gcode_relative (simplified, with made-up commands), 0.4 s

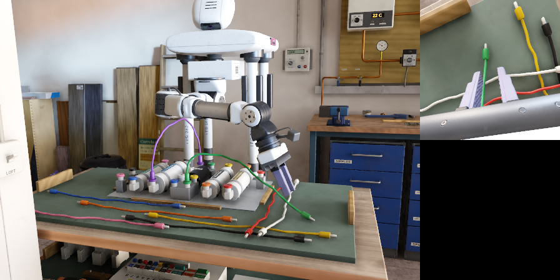R 761 397 98, 7 41 -91, 98 -17 0, 26. Base. Camera 1785 527 429, -93 -32 -18, -32 95 -2

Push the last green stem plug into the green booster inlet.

G91 G1 X-0.3 Y2.1 Z-2.3 A0.5 B-0.2 C1.1 S26.2
